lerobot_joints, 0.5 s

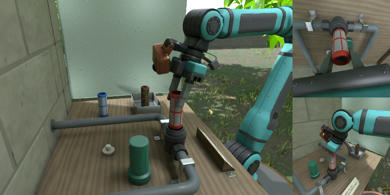R joints -6 -29 120 0 70 0, 436 41 217, 33 3 -94, -11 99 0, 42. Camera 718 520 452, -33 -86 -38, -93 36 0
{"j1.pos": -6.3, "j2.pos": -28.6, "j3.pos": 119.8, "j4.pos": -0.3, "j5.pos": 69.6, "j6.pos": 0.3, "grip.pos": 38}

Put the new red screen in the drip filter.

{"j1.pos": -6.3, "j2.pos": -28.8, "j3.pos": 123.5, "j4.pos": -0.2, "j5.pos": 66.0, "j6.pos": 0.3, "grip.pos": 34}
